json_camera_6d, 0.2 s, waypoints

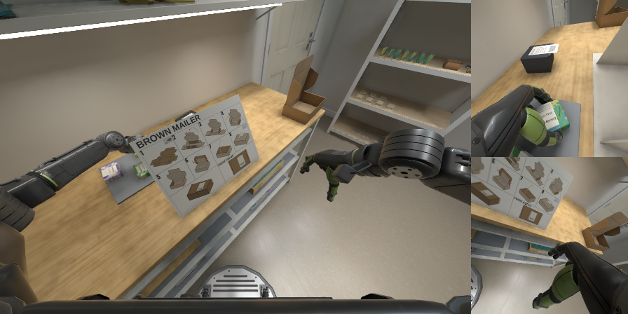R 237 73 457, 3 72 69, -34 -64 69, 91, tips 15 -6 124, 24 100 126, 6 99 125, -10 40 66, -21 40 59. L -315 1 719, 40 67 63, -15 72 -68, 59, tips 15 -10 124, 23 -84 126, 7 -84 126, -10 -40 66, -22 -39 59. Base. Head 0 48. Camera 1423, 0 -67 -74
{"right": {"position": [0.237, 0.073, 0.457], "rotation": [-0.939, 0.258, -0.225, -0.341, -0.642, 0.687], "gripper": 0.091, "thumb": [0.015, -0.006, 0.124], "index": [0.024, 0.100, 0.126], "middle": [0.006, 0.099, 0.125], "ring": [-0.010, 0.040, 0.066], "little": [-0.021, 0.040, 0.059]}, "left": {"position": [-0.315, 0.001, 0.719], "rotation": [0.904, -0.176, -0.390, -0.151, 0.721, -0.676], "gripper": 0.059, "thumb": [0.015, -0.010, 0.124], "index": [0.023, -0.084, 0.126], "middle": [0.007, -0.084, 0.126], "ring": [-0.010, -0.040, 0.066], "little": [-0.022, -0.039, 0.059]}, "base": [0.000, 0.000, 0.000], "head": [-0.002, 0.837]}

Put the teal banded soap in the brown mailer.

{"right": {"position": [0.236, 0.073, 0.456], "rotation": [-0.939, 0.251, -0.233, -0.342, -0.641, 0.687], "gripper": 0.091, "thumb": [0.015, -0.006, 0.124], "index": [0.023, 0.099, 0.125], "middle": [0.006, 0.100, 0.125], "ring": [-0.010, 0.040, 0.066], "little": [-0.021, 0.040, 0.059]}, "left": {"position": [-0.315, 0.002, 0.719], "rotation": [0.905, -0.167, -0.392, -0.163, 0.714, -0.681], "gripper": 0.042, "thumb": [0.016, -0.030, 0.123], "index": [0.022, -0.076, 0.125], "middle": [0.006, -0.075, 0.124], "ring": [-0.010, -0.040, 0.063], "little": [-0.021, -0.039, 0.056]}, "base": [0.000, 0.000, 0.000], "head": [-0.006, 0.829]}
